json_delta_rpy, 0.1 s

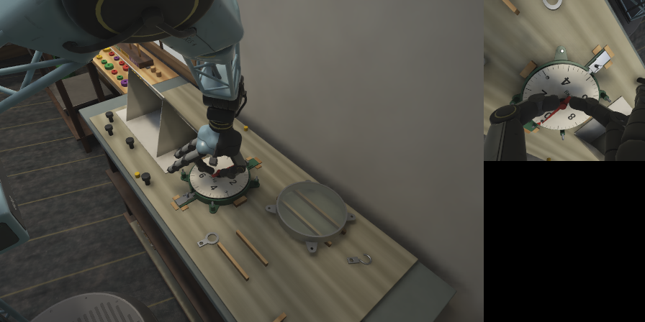R 610 -50 80, -6 8 -99, -66 75 10, 15, tips 0 -20 158, 30 124 157, 0 18 160, -30 125 157. Camera 268 -574 722, 46 56 -69, 78 -63 1

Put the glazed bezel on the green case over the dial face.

{"arm": {"grip": 0.71, "thumb": {"thumb_x": 0.0, "thumb_y": -34.2, "thumb_z": 0.2}, "index": {"index_x": 0.0, "index_y": -1.7, "index_z": 1.1}, "middle": {"middle_x": 0.0, "middle_y": 30.2, "middle_z": 1.8}, "ring": {"ring_x": 0.0, "ring_y": -1.6, "ring_z": 0.5}}}
